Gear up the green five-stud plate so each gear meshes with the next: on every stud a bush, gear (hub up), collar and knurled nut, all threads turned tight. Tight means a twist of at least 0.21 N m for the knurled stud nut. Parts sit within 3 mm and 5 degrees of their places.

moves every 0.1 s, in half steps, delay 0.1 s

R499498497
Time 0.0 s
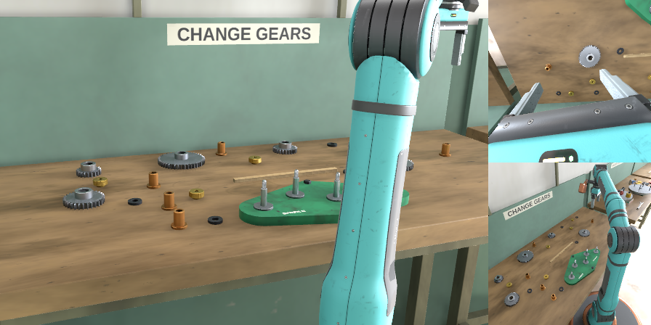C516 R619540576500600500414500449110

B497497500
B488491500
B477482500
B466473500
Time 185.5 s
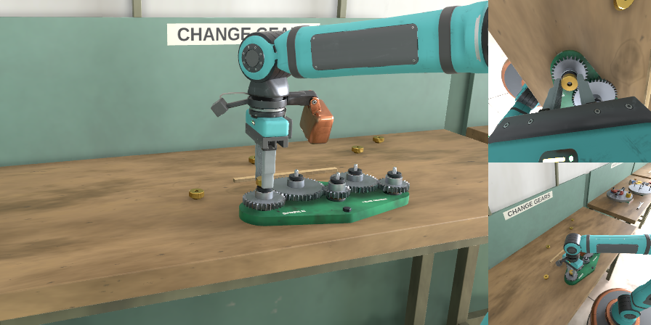C516 R514585489500600500478500597029

hold
hold
hold
hold
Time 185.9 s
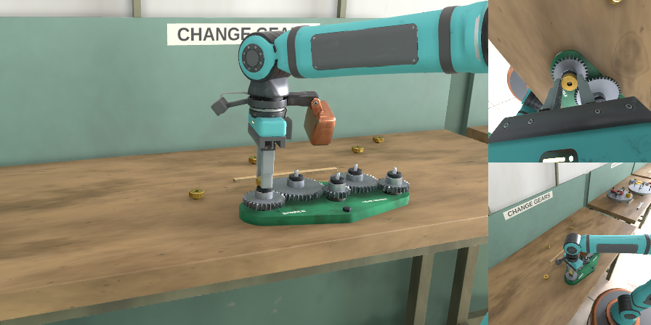C516 R514585489500600499483501599029

R502498501501516498500
R502498501501528498500
R502498501500528500500
hold
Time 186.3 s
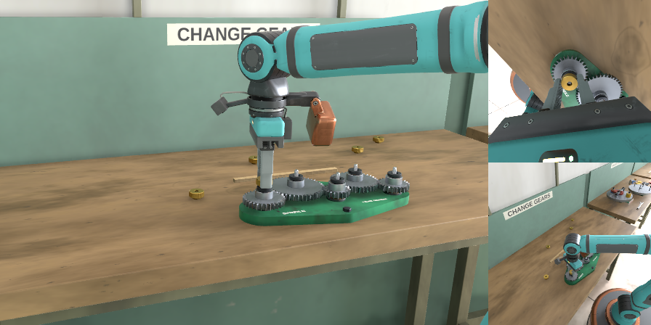C516 R514585489501600499491501600029

hold
R500498500502504501500
hold
hold
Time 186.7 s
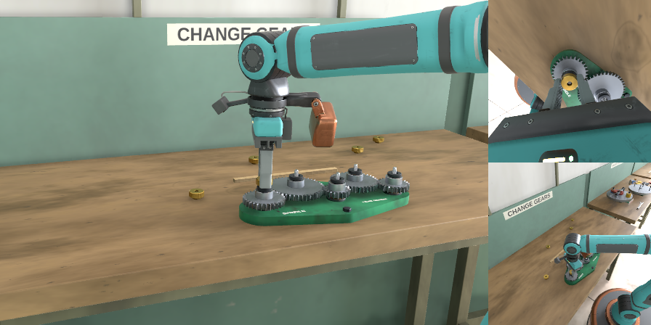C516 R514585489500600499496501600029

hold
R500498500502516501500
R500498500502530501500
R500498500500528500500
R500498500500518500500
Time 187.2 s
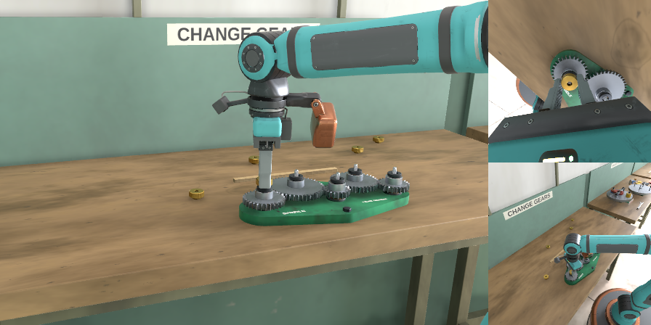C516 R514585489500600500503500600029

hold
hold
hold
hold
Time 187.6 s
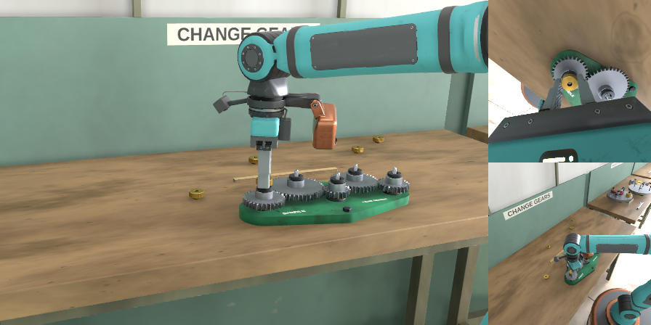C516 R514585489500600499510500600029

R502498501500502500521
hold
hold
hold
hold
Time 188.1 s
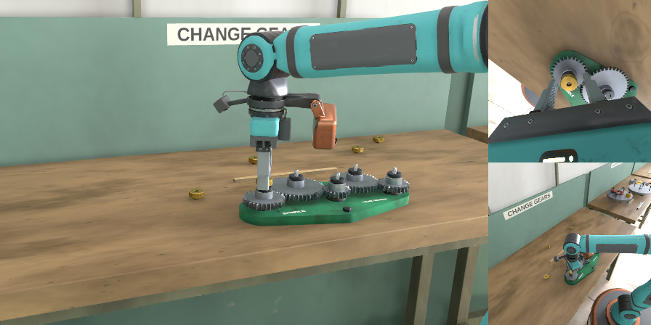C516 R514585489500600499511501599050

hold
R501488498502494501500
R501474498502484501500
R501458498500462500500
R497450501500440500500
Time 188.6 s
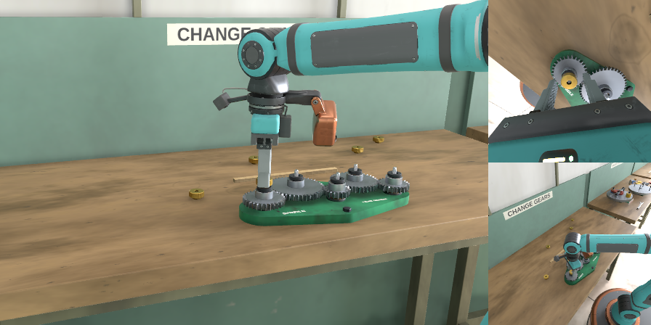C516 R514582489500600500503500600050

R488452508500424500500
R474462516500418500500
R463480522500416500500
R457496526500414500500
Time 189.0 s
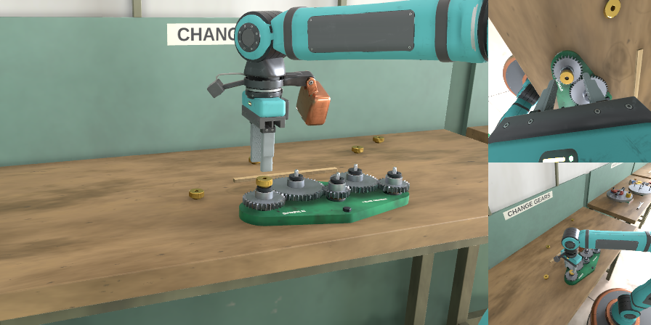C516 R511576491500600500461500592050

R455510527500414500500
R454516529500414500500
R454520529500414500500
R454522529501414503500
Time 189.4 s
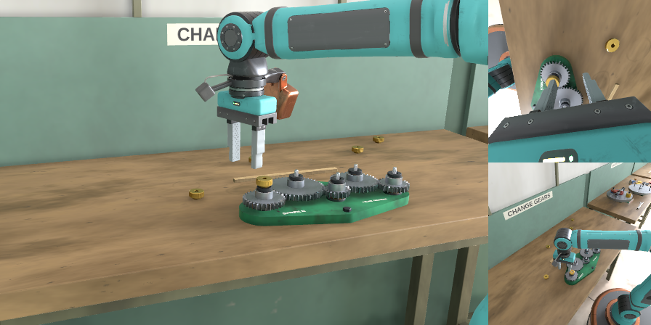C516 R504578495501600500427501568050

R454522529501414503500
R456522530499414502500
R456522530500414500500
R454524529500414500500
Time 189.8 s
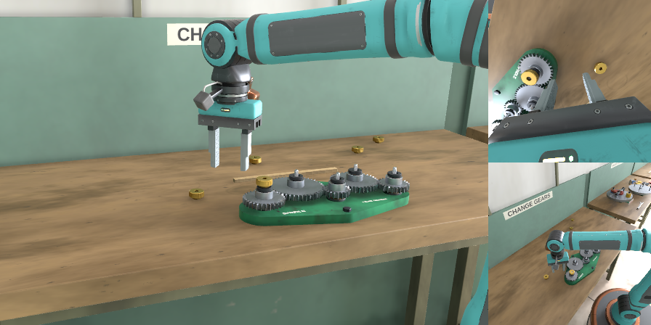C516 R497581500501600500404501527050

R455524527502414501500
R455526527499414502500
R457526528499414502500
R457528528499416502500
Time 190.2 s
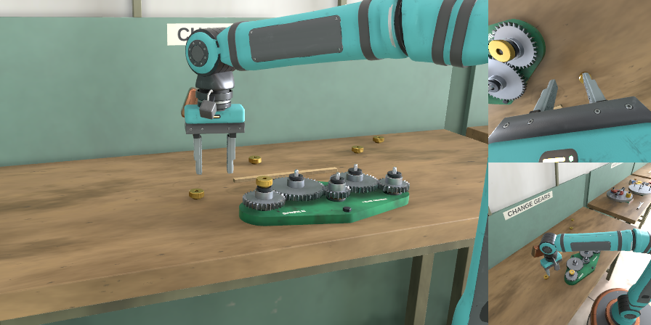C516 R489586505501600500402501479050

R460530525500418500500
R465532523502426501500
R474530518502446501500
R482526512
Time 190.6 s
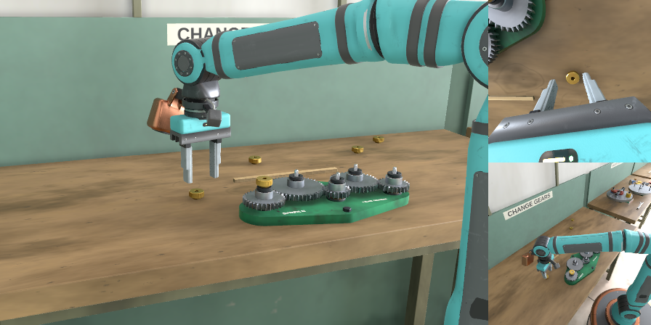C516 R483591509501600500420501440050

R491518505499488502500
R497508503
hold
hold
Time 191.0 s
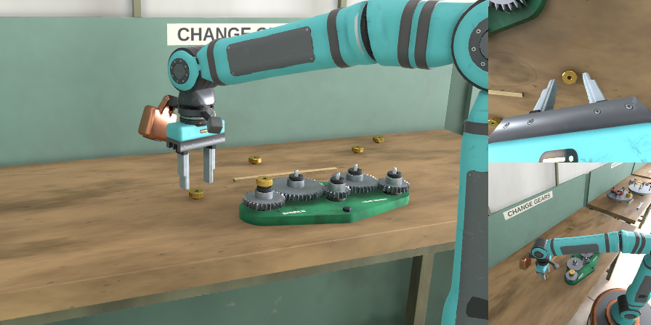C516 R481594510500600500426500433050

hold
R503510499
R503524499
R503532499
R501532498
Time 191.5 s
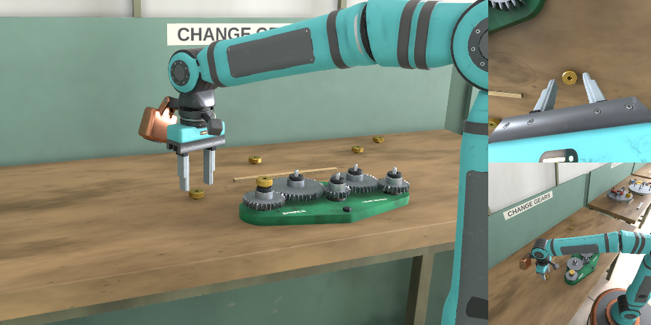C516 R481595510500600500426500433050

hold
R501510498
R503502499
R503500499500500500460
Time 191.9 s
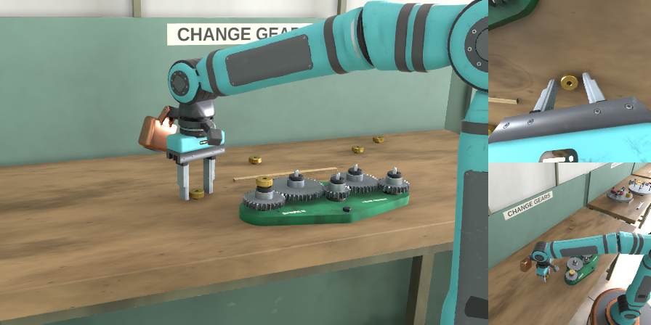C516 R481600510500600500426500433050

R503498499500500500460
R503498499500500500460
hold
hold
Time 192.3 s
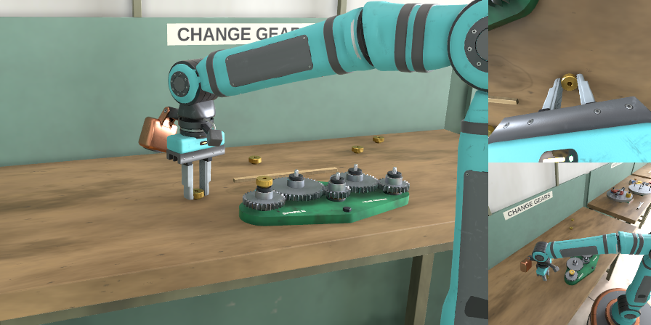C516 R481600510500600500426500433029

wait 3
R502498501
hold
hold
R503484499500496500500
R507466498500490500500
R520440497500474500500
R543420495500458500500
R581416491500440500500
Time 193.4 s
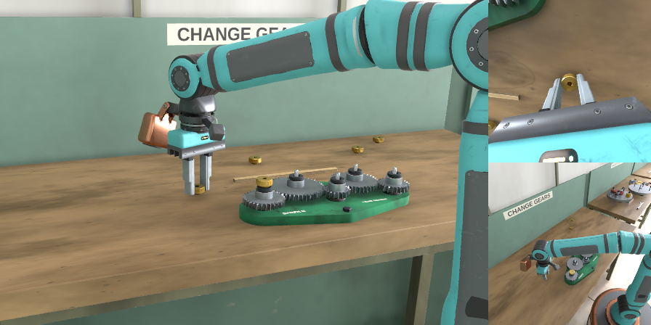C516 R482595510500600500432500427029

R619424487500428500500
R646438484500420500500
R657448482500418500500
R655458483500420500500
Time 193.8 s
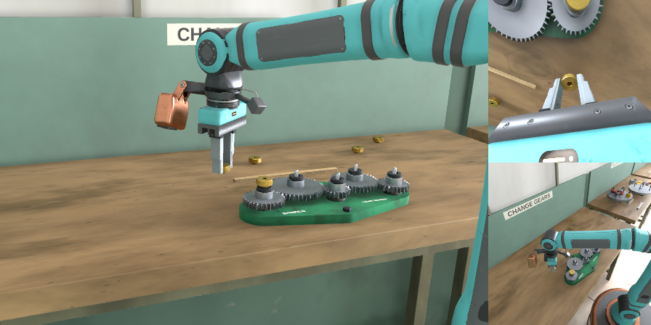C516 R500583509500600500465500406029

R648466483501426498500
R631478485501436498500
R608492487501448498500
R576504491501466498500
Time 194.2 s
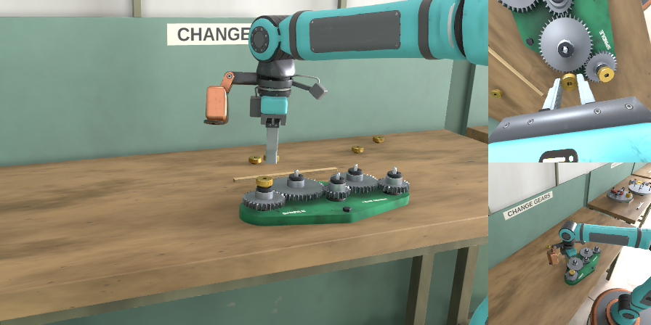C516 R520578507499600500500500400029

R547514495
R525512497
hold
hold
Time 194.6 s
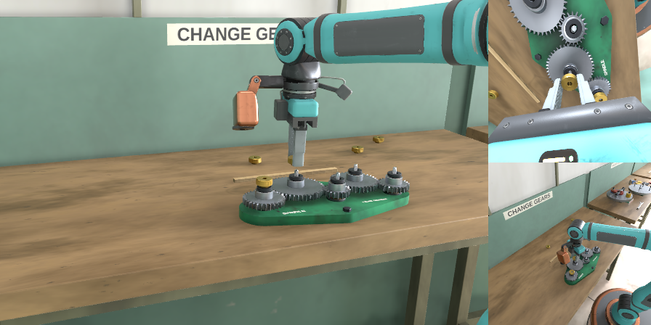C516 R530580506500600500515500401029

hold
hold
R501500498
R501504498
R501508498
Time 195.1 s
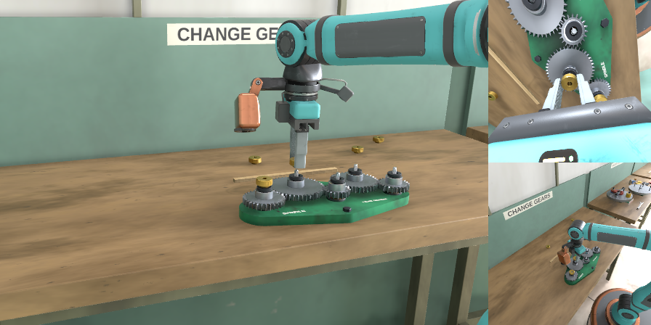C516 R531581506500600500515500401029

R501512498
R501514498
R501514498
R501512498
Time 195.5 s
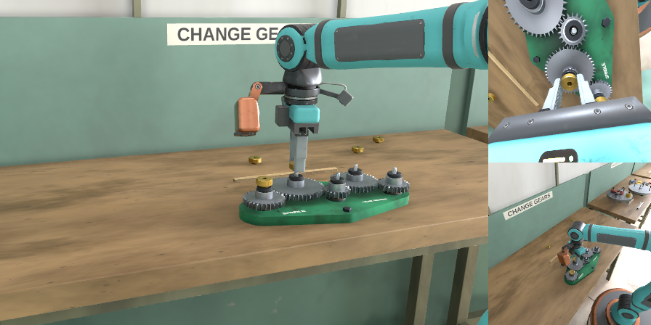C516 R531583506500600500515500401029

hold
hold
R501502498500502500500
R501502498500510500500
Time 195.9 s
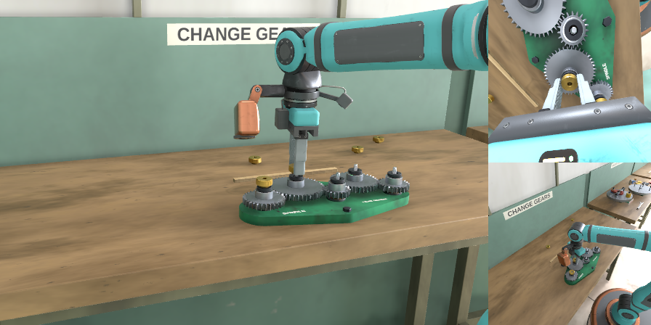C516 R530584506500600500515500401029

R501502498500528500500
R501502498500564500500
R501502498500602500500
R501502498500630500500
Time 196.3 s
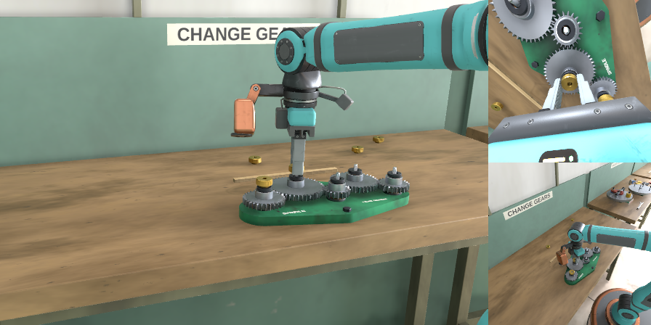C516 R530584506500600500495500400029

R503502499500644500500
R503502499500648500500
R503502499500650500500
R503502499500650500500
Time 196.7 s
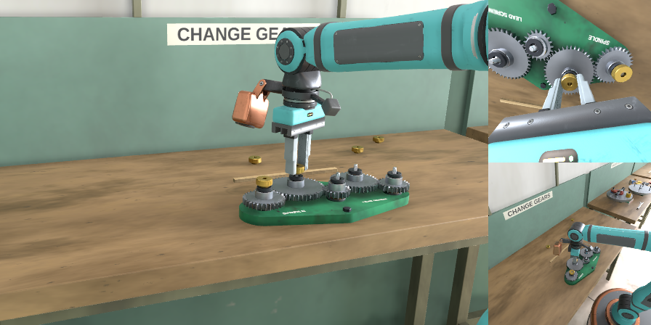C516 R530584505500600500420500440029

R503502499500652500500
R503502499500652500500
R503502499500652500500
R503502499500650500500
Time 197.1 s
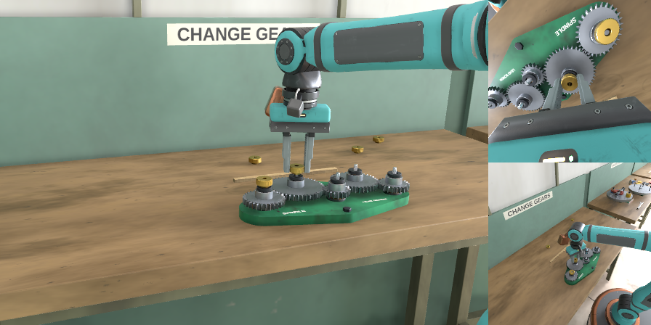C516 R530584505500600500400500508029

R503502499500650500500
R503502499500650500500
R503502499500652500500
R503502499501652498500
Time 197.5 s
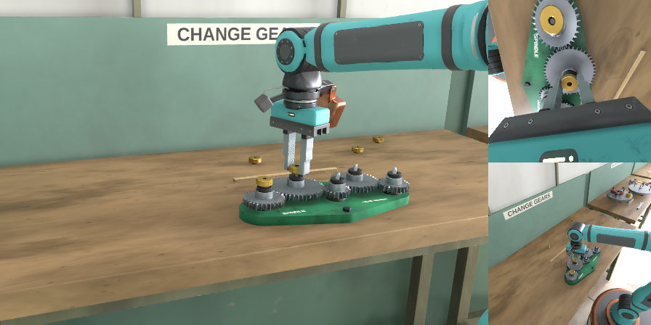C516 R530584506500600500446500584029

R503502499500652500500
R503502499500650500500
R503502499500650500500
R503502499498640499500
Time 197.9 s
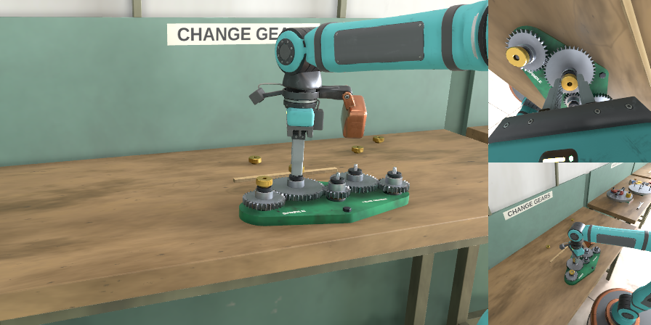C516 R530584506500600500515500599029

R503502499498602499500
R503502499500556500512
R503502499500512500500
R501500498500478500500
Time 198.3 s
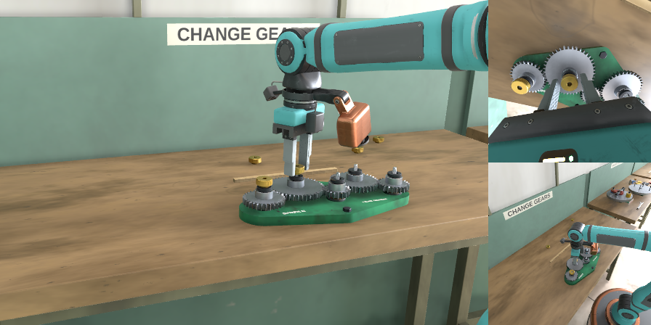C516 R530584506500600500563500578041

R501496498500434500500
R501496498500398500500
R501496498500372500500
R501496498500360500500
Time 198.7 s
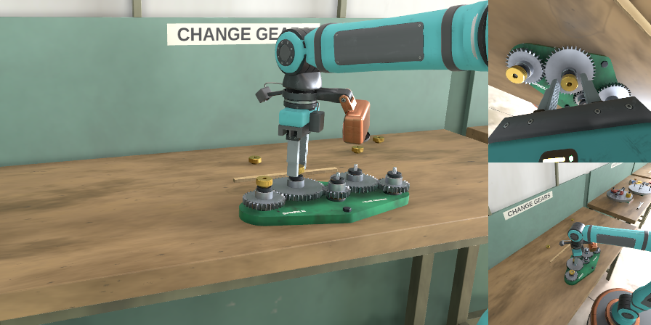C516 R530584506500600500522500598041

R503496499500356500500
R503496499500354500500
R503496499502354501500
R501496498502354501500
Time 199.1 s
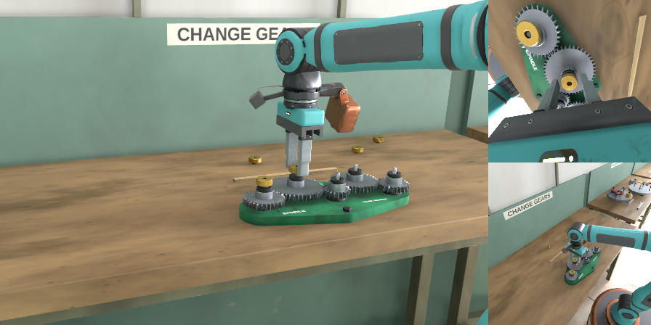C516 R531584506500600499454501589041

R501498498502354501500
R501498498500354500500
R501498498500354500500
R501498498500354500500
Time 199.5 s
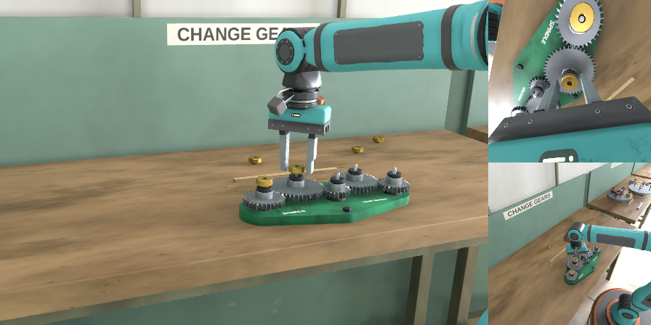C516 R531584506500600500404500528041

R501498498500354500500
R503498499500354500500
R503498499499354502500
R503498499499354502500
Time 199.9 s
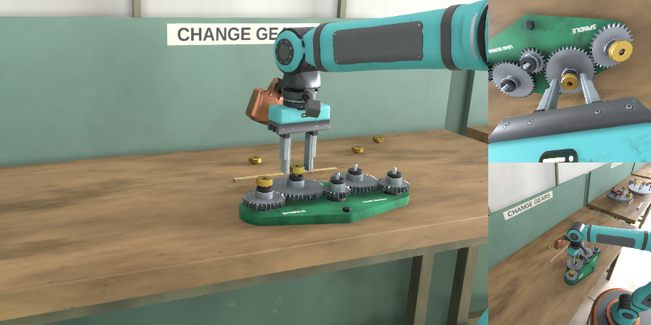C516 R531584506501600500413501450041

R501498498499354502500
R501498498500354500500
R501498498500354500500
R501498498500354500500
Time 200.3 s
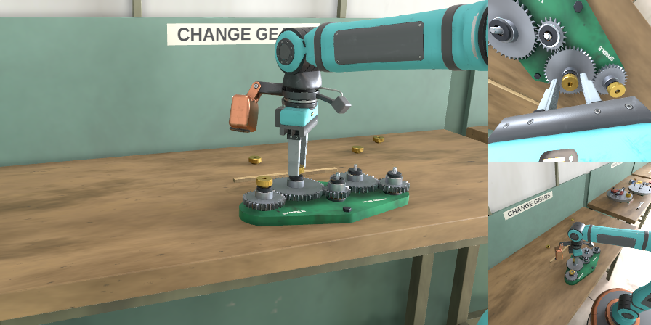C516 R531584506500600500476500403041

R501498498500354500500
R501498498500354500500
R501498498500354500500
R501498498498354499500
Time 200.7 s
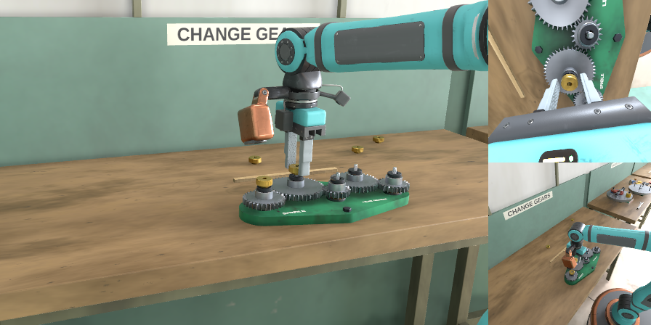C516 R531584506500600501561501421041

R501498498498354499500
R500498500498354499500
R500498500500354500500
R503498499500354500500
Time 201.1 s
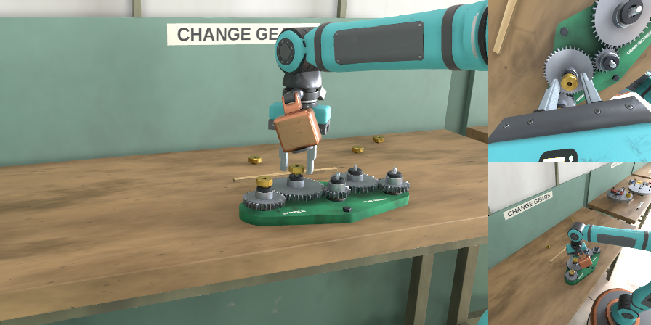C516 R530584506500600500598500480041

R503498499500378500500
R503498499500422500500
R501498498500462500500
hold
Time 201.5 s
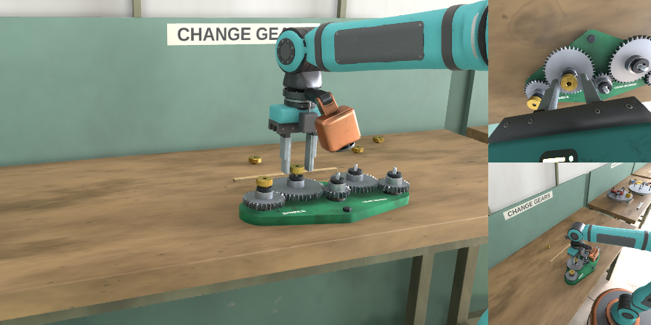C516 R531584506500600500592500540041

hold
hold
hold
R501498498500512500460
R501498498500528500500
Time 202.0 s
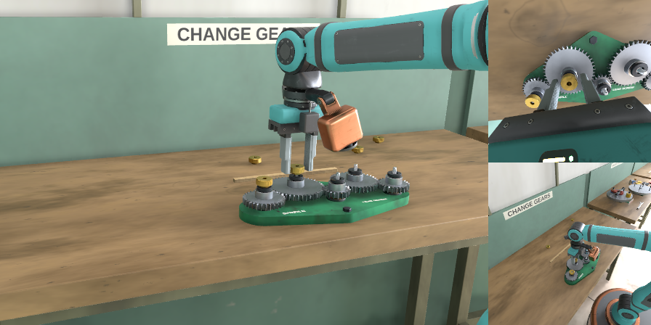C516 R531584506500600500591500542039

R501498498500564500500
R503498499500600500500
R503498499500626500500
R503498499500640500500
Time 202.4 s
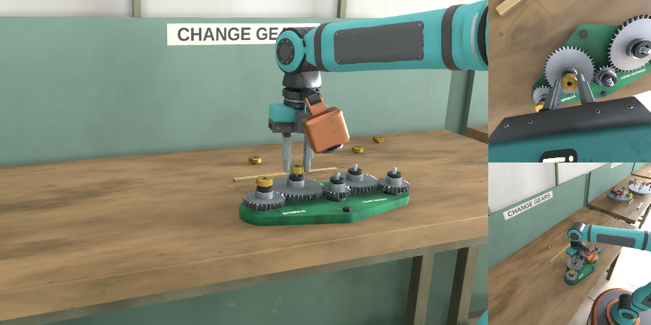C516 R530584505500600500600500507029

R503498499500644500500
R503498499500646500500
R503498499500646500500
R503498499500648500500
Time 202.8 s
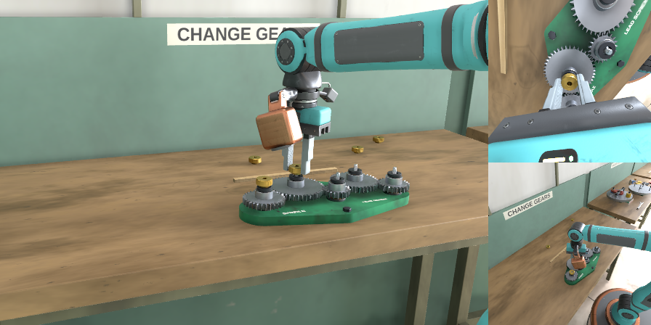C516 R530584505500600500569500427029

R503498499500648500500
R503498499500646500500
R503498499500646500500
R503498499500646500500
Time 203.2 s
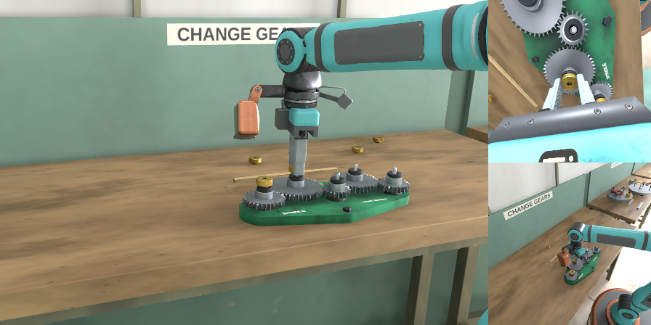C516 R530584506500600500495500400029

R503498499500646500500
R503498499500646500500
R503498499500648500500
R503498499500648500500
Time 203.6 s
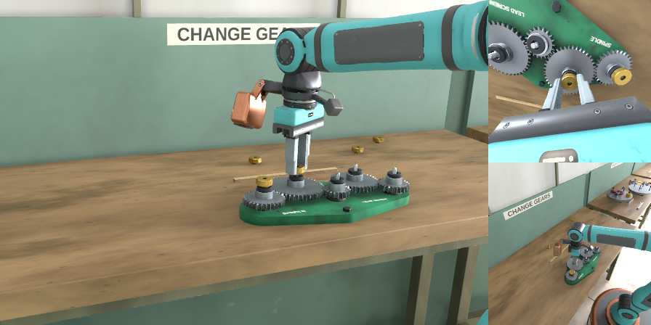C516 R530584506500600500431500427029

R503498499500648500500
R503498499500646500500
R503498499500646500500
R503498499500646500500
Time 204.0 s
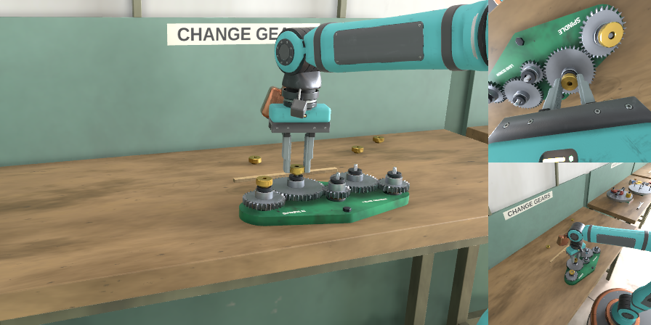C516 R530584506500600500400500500029

R503498499500646500500
R503498499500646500500
R503498499500646500500
R503498499500646500500
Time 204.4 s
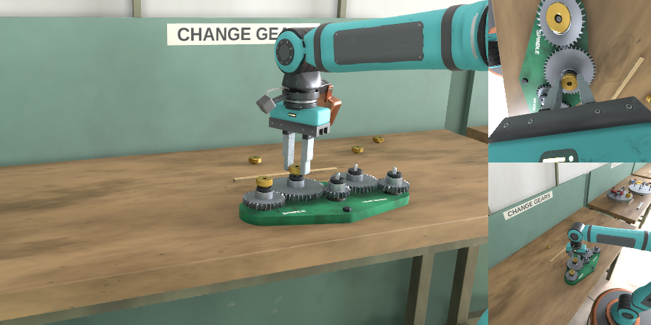C516 R530584506500600500431500572029

R503498499500646500500
R503498499500646500500
R503498499500646500500
R503498499500646500500
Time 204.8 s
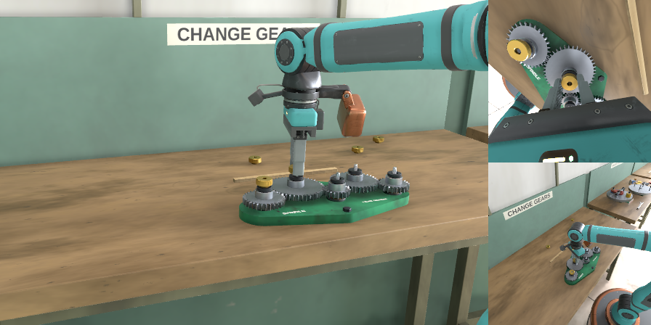C516 R530584506500600500514500599029

R503498499500626500500
R503498499500584500500
R503498499500538500512
R503498499500502500500
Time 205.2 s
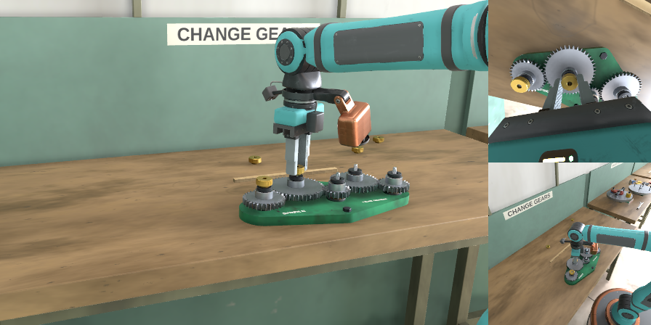C516 R531584506500600500563500578041

R501498498500464500500
R501498498500422500500
R500498500500386500500
R501498498500366500500
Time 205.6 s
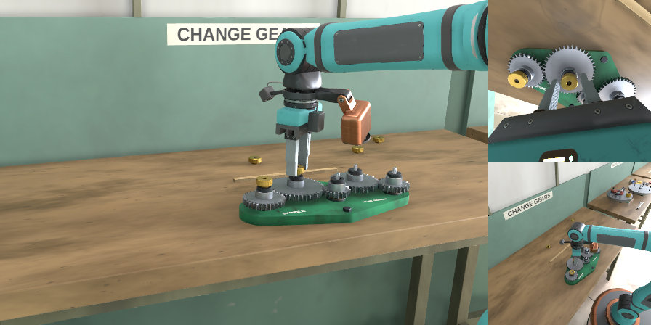C516 R531584506500600500535500594041

R501498498500358500500
R501498498502356501500
R501498498502354501500
R501498498502354501500
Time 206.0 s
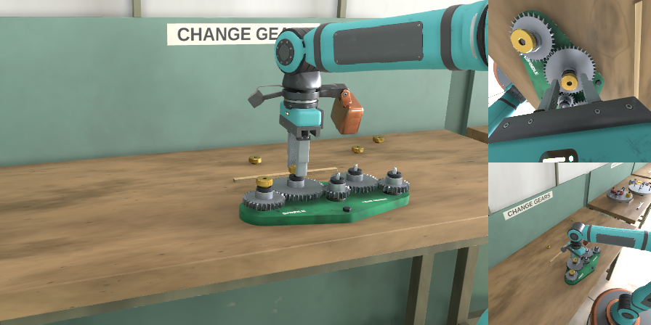C516 R531584506500600500467500595041

R501498498500354500500
R501498498500354500500
R501498498500354500500
R501498498500354500500
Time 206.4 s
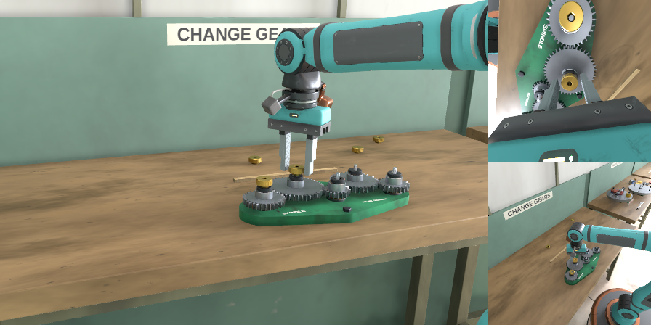C516 R530584506500600500409501542041

R501498498500354500500
R501498498499354502500
R503498499499354502500
R503498499499354502500
